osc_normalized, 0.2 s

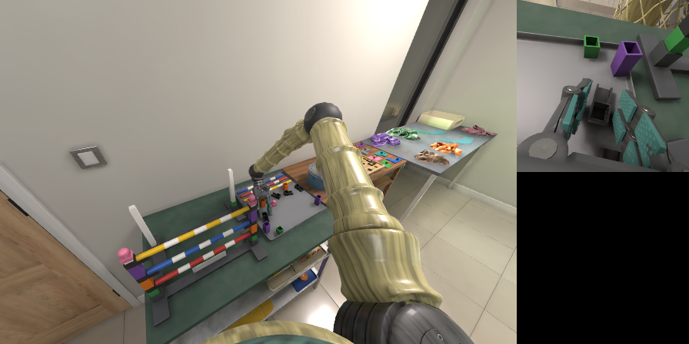R 648 -392 38, -68 18 -71, 25 97 1, 42. Base. Camera 126 -46 745, 71 -42 -57, -51 -86 0

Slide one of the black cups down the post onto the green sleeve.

[-0.002, 0.001, 0.002, 0.000, 0.000, 0.000, 0.61, 0.000, 0.000, 0.000]
